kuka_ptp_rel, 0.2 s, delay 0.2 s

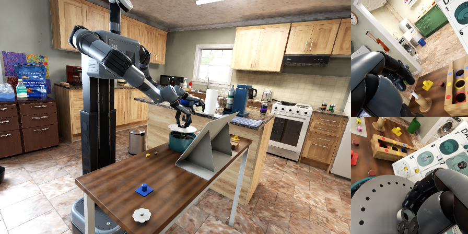R joints 71 20 -100 96 27 -48 77, 465 173 153, 1 -1 -100, 73 69 0, 19, tips 17 29 123, 25 65 125, 6 64 124, -14 43 57. L joints -37 44 -2 120 -25 -38 73, 433 459 200, 36 23 -90, -83 -36 -42, 50, tips 17 -14 124, 27 -80 125, 6 -80 125, -13 -40 66. Torso joints 815. Camera 955 -721 451, -51 83 -24, 84 54 9

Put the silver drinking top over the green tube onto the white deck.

R: PTP_REL {A1 -0.06, A2 -0.72, A3 0.04, A4 -0.77, A5 0.15, A6 -0.01, A7 -0.12}
R: GRIP(4.1)
L: PTP_REL {A1 -0.03, A2 0.01, A3 0.07, A4 -0.10, A5 0.05, A6 0.15, A7 0.03}
L: GRIP(50.2)
